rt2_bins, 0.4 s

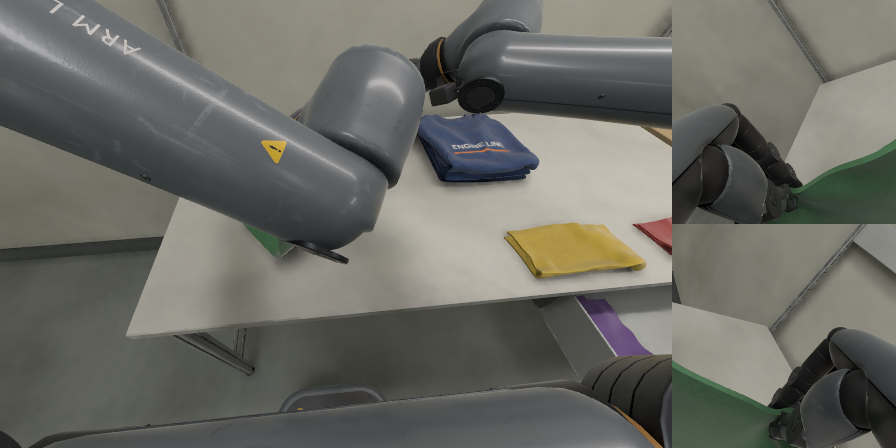R 550 -108 1108, 18 17 -97, 68 69 25, 0, tips 14 39 124, 24 49 125, 6 52 126, -13 48 121. L 411 43 1106, 19 14 -97, -72 -65 -23, 0, tips 15 -43 123, 24 -50 125, 6 -51 125, -13 -47 121. Base. Head -5 52. Camera 125 -6 1365, 61 -5 -79, -9 -100 0

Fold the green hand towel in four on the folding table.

0 112 113 103 122 134 127 255 128 128 128 128 128 128 128 128 128 128 128 128 112 113 103 122 134 128 254 128 128 128 128 128 128 128 128 128 128 128 128 128 128 128 128 128
